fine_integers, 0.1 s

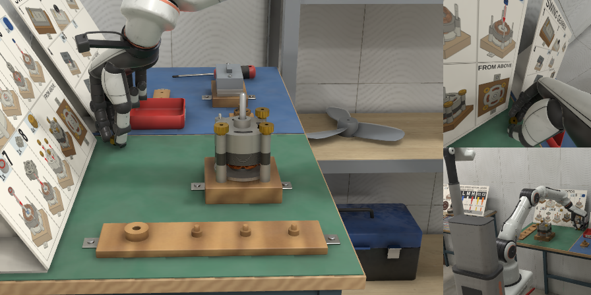R 817 -209 23, 0 0 -100, 44 -90 0, 13, tips 22 46 177, 34 80 179, 9 81 179, -14 57 94, -30 55 85. Camera 729 882 450, -9 -92 -39, -100 10 0
81697,-20862,2268,30578,7160,0,1321,2157,4596,17680,3367,8041,17862,909,8053,17877,-1385,5736,9358,-3037,5539,8466

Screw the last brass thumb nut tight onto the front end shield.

81688,-20847,2227,30581,7159,-3,0,2158,5134,17525,3323,7805,17755,908,7819,17720,-1385,5736,9108,-2987,5589,8266
